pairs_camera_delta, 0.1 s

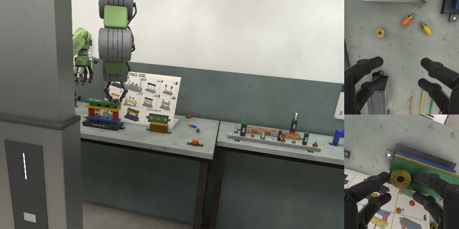R -286 -83 1365, -7 95 30, -99 -3 -14, 36, tips 19 -26 147, 18 26 146, -18 26 147, -18 -25 146. L -509 -190 1544, -7 95 30, -23 27 -94, 56, tips 18 36 146, 18 -36 146, -18 -36 146, -18 35 146. Base. Camera 499, 7 -95 -30

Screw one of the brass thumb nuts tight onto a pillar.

R: position x=-8 y=+0 z=-3 rotation rx=+2.1 ry=-28.1 rz=-8.7 grip=-1 thumb thumb_x=+0 thumb_y=+0 thumb_z=+0 index index_x=+0 index_y=+0 index_z=+0 middle middle_x=+0 middle_y=+0 middle_z=-1 ring ring_x=+0 ring_y=+0 ring_z=+0 | L: position x=+0 y=+0 z=+0 grip=+1 thumb thumb_x=+0 thumb_y=+0 thumb_z=+0 index index_x=+0 index_y=+0 index_z=+0 middle middle_x=+0 middle_y=+0 middle_z=+0 ring ring_x=+0 ring_y=+0 ring_z=+0 | base forward=+0 left=+0 turn_left=+0.0
